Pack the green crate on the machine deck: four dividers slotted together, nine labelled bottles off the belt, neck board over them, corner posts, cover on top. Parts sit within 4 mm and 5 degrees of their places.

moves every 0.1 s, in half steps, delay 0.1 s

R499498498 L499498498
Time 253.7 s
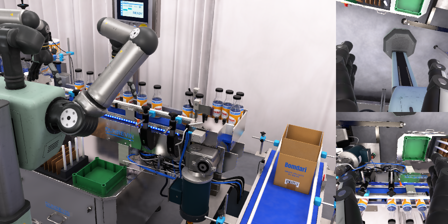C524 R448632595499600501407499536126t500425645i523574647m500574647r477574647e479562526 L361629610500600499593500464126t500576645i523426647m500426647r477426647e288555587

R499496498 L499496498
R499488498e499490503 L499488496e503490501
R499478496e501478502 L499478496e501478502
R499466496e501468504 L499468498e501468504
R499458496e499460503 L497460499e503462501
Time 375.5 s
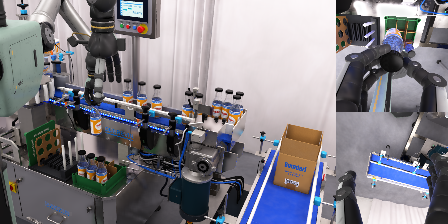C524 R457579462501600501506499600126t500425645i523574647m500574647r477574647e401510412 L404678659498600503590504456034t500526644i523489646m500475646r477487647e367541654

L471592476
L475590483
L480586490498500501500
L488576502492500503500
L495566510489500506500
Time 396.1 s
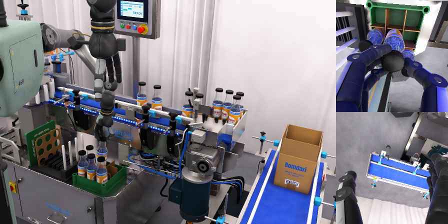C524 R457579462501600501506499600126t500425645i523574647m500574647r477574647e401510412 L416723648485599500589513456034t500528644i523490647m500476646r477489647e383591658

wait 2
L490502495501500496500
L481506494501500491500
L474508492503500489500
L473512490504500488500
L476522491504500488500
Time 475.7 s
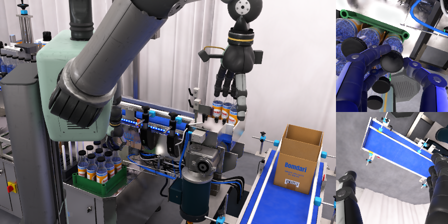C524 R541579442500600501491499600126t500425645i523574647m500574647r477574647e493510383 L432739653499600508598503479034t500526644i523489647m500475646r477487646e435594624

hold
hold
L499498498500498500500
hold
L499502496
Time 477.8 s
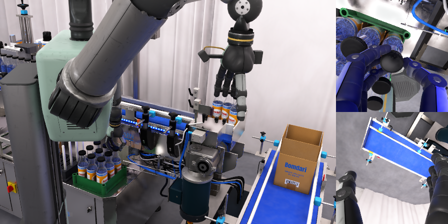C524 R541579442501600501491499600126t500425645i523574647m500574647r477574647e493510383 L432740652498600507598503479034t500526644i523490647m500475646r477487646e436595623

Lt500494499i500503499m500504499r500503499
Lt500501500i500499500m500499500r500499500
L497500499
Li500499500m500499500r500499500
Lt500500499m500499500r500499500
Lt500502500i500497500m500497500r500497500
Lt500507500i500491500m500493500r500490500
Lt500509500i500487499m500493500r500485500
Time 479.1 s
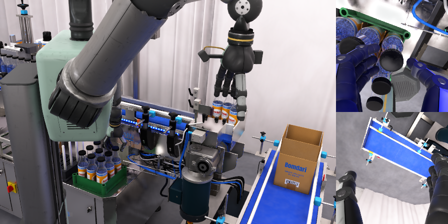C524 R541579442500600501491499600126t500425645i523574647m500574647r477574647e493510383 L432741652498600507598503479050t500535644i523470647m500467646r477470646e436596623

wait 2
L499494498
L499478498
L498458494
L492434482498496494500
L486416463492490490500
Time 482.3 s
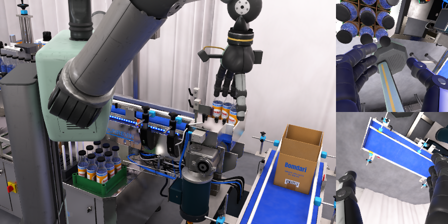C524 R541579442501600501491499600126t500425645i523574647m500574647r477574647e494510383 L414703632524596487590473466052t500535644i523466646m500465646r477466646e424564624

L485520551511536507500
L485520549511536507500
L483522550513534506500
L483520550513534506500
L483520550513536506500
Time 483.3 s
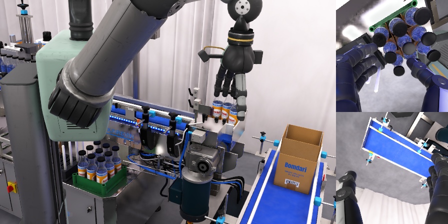C524 R541579442500600501491499600126t500425645i523574647m500574647r477574647e494510383 L405716661505600499549497413052t500535644i523466646m500465646r477466646e427581625

L492570521507516502500
L496560506504508501500
L497538499
L499516498
hold
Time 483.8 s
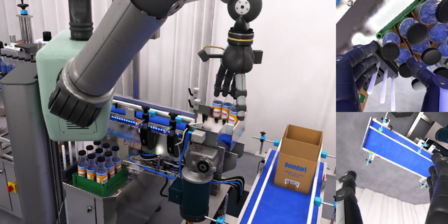C524 R541579442500600501491499600126t500425645i523574647m500574647r477574647e494510383 L403731667503600502536501407052t500535644i523466646m500465646r477466646e426601621

hold
hold
hold
hold
L500498500
hold
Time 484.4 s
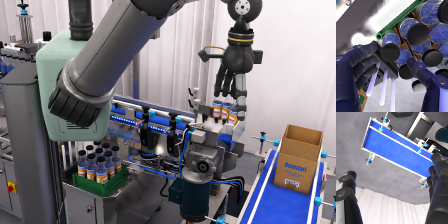C524 R541579442500600501491499600126t500425645i523574647m500574647r477574647e494510383 L403732667503600503537502407052t500535644i523466646m500465646r477466646e426601621

hold
hold
L498510501
L498522501
L497530497
L497530499
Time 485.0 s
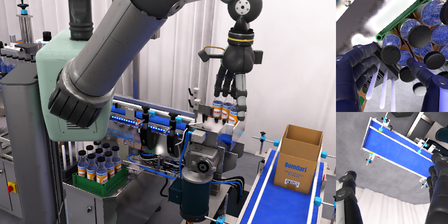C524 R541579442500600501491499600126t500425645i523574647m500574647r477574647e494510383 L403734667503600503537502407052t500535644i523466646m500465646r477466646e425605619

L497526499
L497518499
L499508498
hold
hold
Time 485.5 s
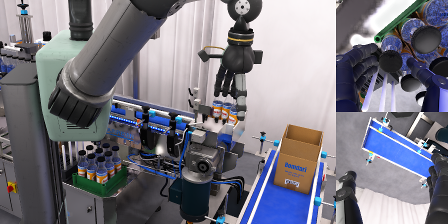C524 R541579442500600501491499600126t500425645i523574647m500574647r477574647e494510383 L403741667503600503537501407052t500535644i523466646m500465646r477466646e423614615

hold
Lt500497500i500503500m500503500r500503500
Lt500496500i500505500m500505500r500505500
Lt500495500
Li500505500m500504500r500505500
Lt500496500i500505500m500504500r500505500
Lt500496500i500505500m500504500r500505500
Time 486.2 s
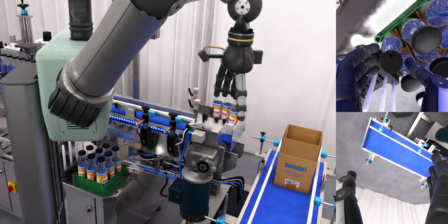C524 R541579442500600501491499600126t500425645i523574647m500574647r477574647e494510383 L403741667503600503537502407044t500532644i523471646m500470646r477471646e423614615

Lt500496500i500505500m500504500r500505500
Lt500496500i500505500m500504500r500505500
Lt500501500i500505500m500499500r500505500
Li500505500r500504500
Li500505500r500505500
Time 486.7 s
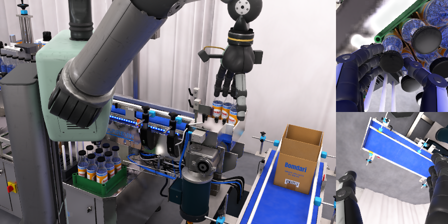C524 R541579442500600501491499600126t500425645i523574647m500574647r477574647e494510383 L403741667503600503537502407038t500528645i523478646m500472647r477478646e423614615

Li500505500r500504500
Li500505500r500505500
Li500505500r500505500
Li500505500r500505500
Li500505500r500505500
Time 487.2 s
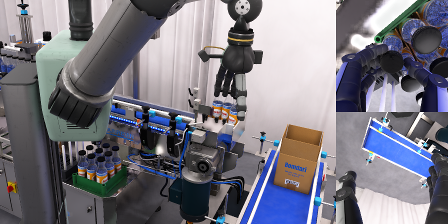C524 R541579442500600501491499600126t500425645i523574647m500574647r477574647e494510383 L403741667503600503537502407041t500530645i523485647m500471646r477484646e423614615

Li500501500r500500499
Lt500491498i500503498m500505499r500503498
Lt500481495i500507497m500509498r500507497
Lt500475491i500512495m500512497r500512496
Lt500478492m500511497
Lt500478492i500512495m500513497r500514495
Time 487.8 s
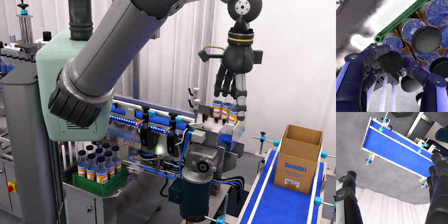C524 R541579442500600501491499600126t500425645i523574647m500574647r477574647e494510383 L403741667503600503537502407035t500526644i523489646m500474646r477487646e423614615

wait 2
Lm500513497
hold
L499494498
L499492496
L497488497
L497486497
L499488496
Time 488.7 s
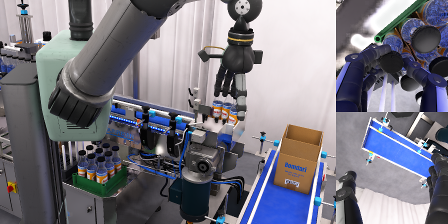C524 R541579442501600501491499600126t500425645i523574647m500574647r477574647e494510383 L403740667503600503537502407035t500526644i523489646m500474646r477487646e423612616

L498492494
hold
hold
hold
L497498499501500502500
L498500501
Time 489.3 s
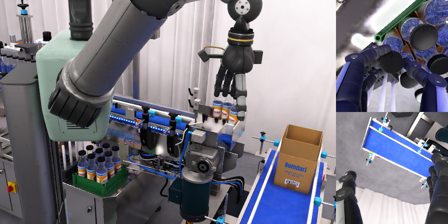C524 R541579442500600501491499600126t500425645i523574647m500574647r477574647e494510383 L403739667503600503537502407035t500526644i523489646m500474646r477487646e424610617

L498502501
L497504499
L497504497
L499504496
hold
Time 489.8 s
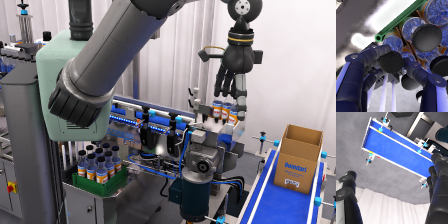C524 R541579442500600501491499600126t500425645i523574647m500574647r477574647e494510383 L402740667502600503537502407035t500526644i523489646m500474646r477487646e423613616

L499498498i500510496m500514496
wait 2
L499498498t500483495i500508497m500511497r500511496
Lt500494499i500503499m500504499r500504499
Lt500501500i500499500m500499500r500499500
hold
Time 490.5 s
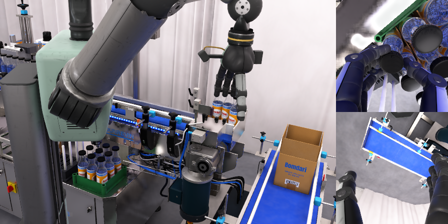C524 R541579442500600501491499600126t500425645i523574647m500574647r477574647e494510383 L402741667502600503536502407037t500528645i523488646m500473646r477486647e423613615

Li500499500m500499500r500499500
Lt500500499i500499500m500499500r500499500
Lt500502500i500497500m500497500r500497500
Lt500507500i500490500m500492500r500491500
Lt500510500i500486499m500492500r500486499
Lt500507501i500482500r500480499
Lt500503501i500481500m500498500r500483499
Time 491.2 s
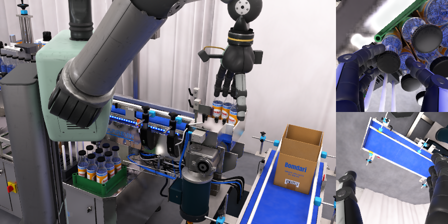C524 R541579442500600501491499600126t500425645i523574647m500574647r477574647e494510383 L402741667502600503536502407052t500535644i523477646m500465646r477475646e423613615

Li500491500r500494500
L499494498t500498500i500499500m500501500r500501500
L499478498t500497500m500502500r500504501
L499458498m500503500
L500434487497492499500m500503500
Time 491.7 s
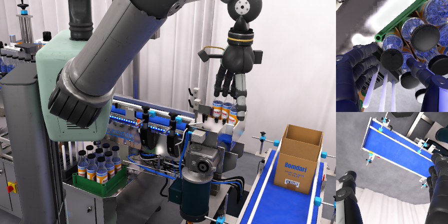C524 R541579442501600501491499600126t500425645i523574647m500574647r477574647e494510383 L403738667502600503536502407052t500535645i523467646m500465646r477467646e424611617

L504418473495482497500
L510426459492474494500
L512450448489468493500
L513464445487464492500
L514466447487462492500
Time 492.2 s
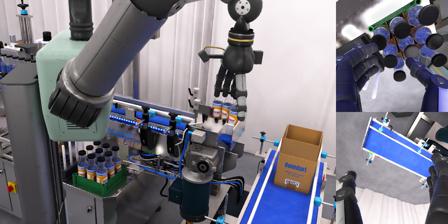C524 R541579441500600501491499600126t500425645i523574647m500574647r477574647e494510383 L405721658506600498556495417049t500534645i523468646m500467646r477468647e427587624

L514466447487464492500
L514466447487464492500
L513468445489464493500
L513466445489464493500
L513466445489464491500
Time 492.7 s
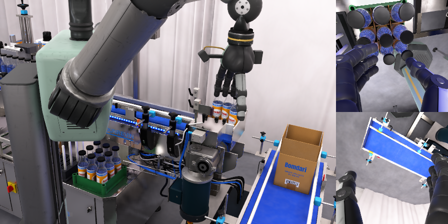C524 R541579442500600501491499600126t500425645i523574647m500574647r477574647e494510383 L410713643515598491580483443049t500534645i523468646m500467646r477468647e426575625

L511466446487464492500e489468497
L513468445487464492500
L516468446489464491500
L511468446489464493500
L511466446489466493500
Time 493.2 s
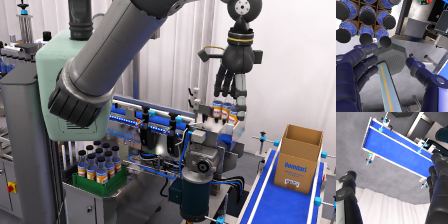C524 R541579442501600501491499600126t500425645i523574647m500574647r477574647e494510383 L415704629526596488593472476049t500534645i523468646m500467646r477468647e424566625

L513466445489466491500
L513468445489464491500
L513470449489466493500
L511474456490472495500
L506480466492480494500
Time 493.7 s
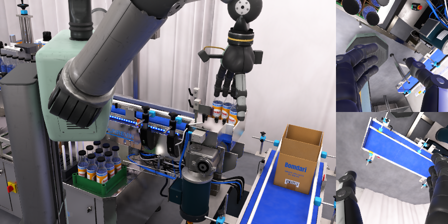C524 R541579442500600501491499600126t500425645i523574647m500574647r477574647e494510383 L419695615536593488593465510049t500534645i523468646m500467646r477468647e423560624

L503488478496488495500
L501494489499494498500
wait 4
L497498497
hold
L499500496
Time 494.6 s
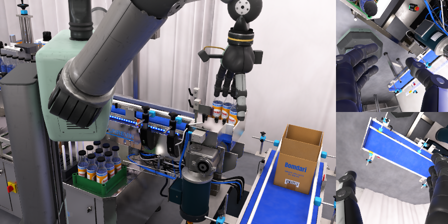C524 R541579442500600501491499600126t500425645i523574647m500574647r477574647e494510383 L420693611539591489591463518049t500534645i523468646m500467646r477468647e422559623

L499500496
hold
hold
B498501502
B491505509
B482511519
